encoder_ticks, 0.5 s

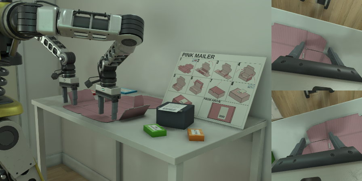R joints 85 40 -117 111 -105 61 -107, 369 -145 828, 0 5 -100, -4 100 5, 80. L joints 89 42 -123 114 -105 57 -101, 357 161 826, 0 -5 -100, -4 100 -5, 80. Torso joints 445. Base. Camera -326 -1181 1172, 62 76 -19, 78 -63 0
3012,2502,722,3312,856,2743,833,80,3061,2522,647,3347,852,2696,897,80,445,0,0,2048

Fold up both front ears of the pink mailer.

2986,2473,720,3289,836,2731,851,80,3032,2490,648,3320,834,2684,915,80,445,0,0,2048
